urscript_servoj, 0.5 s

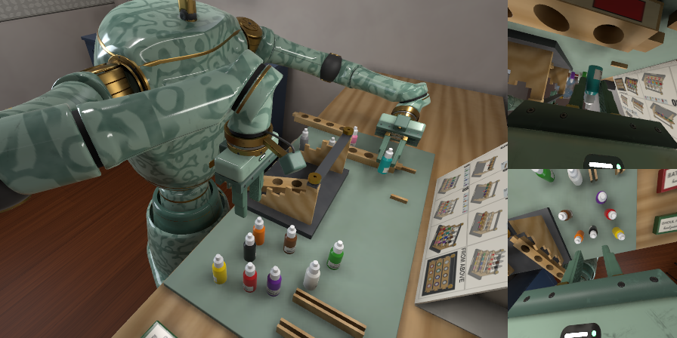R joints 124 57 -96 123 143 -114 104, 429 -235 988, 0 0 -100, 0 -100 0, 36. L joints 77 43 -63 72 150 -84 129, 604 161 902, 0 -86 -50, 100 0 -1, 24. Torso joints 227. Base. Camera 621 -536 1347, -40 67 -63, 85 53 2
servoj([2.1629, 0.9886, -1.6801, 2.1411, 2.4992, -1.9875, 1.8073]) # right
rq_move(172) # right
servoj([1.3426, 0.7427, -1.0966, 1.2481, 2.6217, -1.4592, 2.2500]) # left
rq_move(199) # left
set_torso([0.227])
set_base([0.000, 0.000, 0.0000])

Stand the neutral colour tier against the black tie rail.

servoj([1.3107, 0.7302, -1.0931, 1.2212, 2.6133, -1.4527, 2.2088]) # left
rq_move(210) # left
